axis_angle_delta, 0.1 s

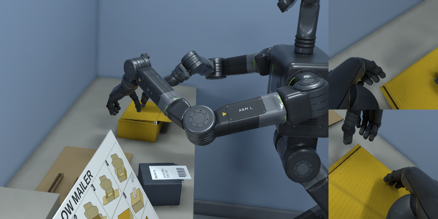R 491 -143 923, 7 0 -100, 100 -3 7, 96, tips 16 -7 123, 21 106 124, 4 106 126, -12 107 122, -28 104 102. L 596 -35 943, -28 -32 -90, -94 30 18, 70, tips 15 -4 124, 21 -89 125, 4 -89 125, -13 -91 122, -27 -92 108. Base. Camera 404 1346 1502, 4 -93 -37, -99 -7 8

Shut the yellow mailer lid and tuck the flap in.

right position: -0.1 -0.1 -0.1; rotation: -0.19 -0.97 -0.17 0.1; thumb: -0.1 0.0 0.0; index: 0.1 0.0 0.0; middle: 0.0 0.0 0.0; ring: 0.0 -0.1 0.0; little: 0.1 0.0 0.0
left position: 0.5 -1.8 -2.2; rotation: -0.09 -0.02 -1.00 11.1; gripper: 9.1; thumb: 0.0 1.2 0.0; index: -0.1 -0.9 0.1; middle: 0.0 -1.3 0.0; ring: 0.0 -1.0 0.0; little: -0.1 -1.0 -0.5
base: 0.0 0.0 0.0
